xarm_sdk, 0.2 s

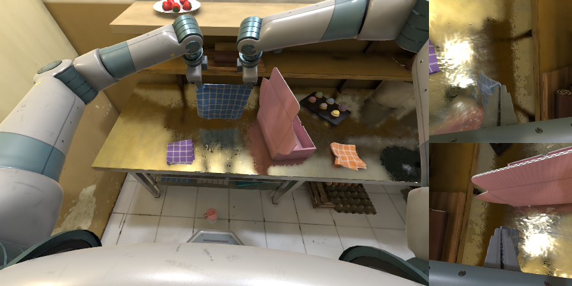R 736 -118 270, 46 -18 -87, -88 -1 -47, 2. L 731 101 269, 47 1 -88, 88 5 47, 2. Base. Head 3 54. Camera 130 4 677, 58 3 -82, 5 -100 0
right.set_servo_cartesian([735.7, -117.8, 269.7, -151.7, -9.5, -94.4])
right.set_gripper_position(13)
left.set_servo_cartesian([731.4, 100.5, 268.8, 152.1, 1.0, 92.6])
left.set_gripper_position(12)
base.move(0.0, 0.0, 0.0)
head.move(2.9, 54.3)

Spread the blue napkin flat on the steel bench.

right.set_servo_cartesian([735.2, -118.7, 268.9, -151.8, -9.6, -94.5])
right.set_gripper_position(0)
left.set_servo_cartesian([731.1, 101.9, 268.1, 152.1, 0.9, 92.8])
left.set_gripper_position(0)
base.move(-0.1, -0.1, 0.0)
